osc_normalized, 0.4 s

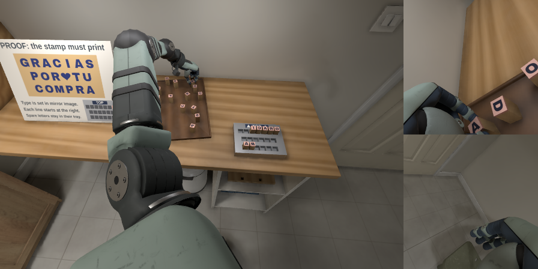R 398 -338 203, 0 0 -100, 94 -35 0, 81, tips 13 -10 103, 18 89 104, 3 90 105, -11 90 102. L 418 670 41, 0 0 -100, -100 8 0, 5, tips 13 -27 105, 13 -52 105, 5 -37 62, -9 -34 55. Base. Head 58 54. Camera 91 63 580, 31 49 -81, 85 -53 0

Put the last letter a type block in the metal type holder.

[0.000, 0.000, 0.000, 0.000, 0.000, 0.000, -1.00, 0.000, 0.000, 0.000, 0.000, 0.000, 0.000, 0.000, 0.000, 0.000, 0.000, 0.000, 0.000, 0.001, -0.003, 0.166, 0.000, 0.000, 0.000, 1.00, 0.001, -0.031, -0.013, 0.003, 0.028, -0.010, 0.000, -0.001, -0.016, 0.000, 0.000, -0.016, 0.000, 0.000, 0.000, 0.000, 0.000]
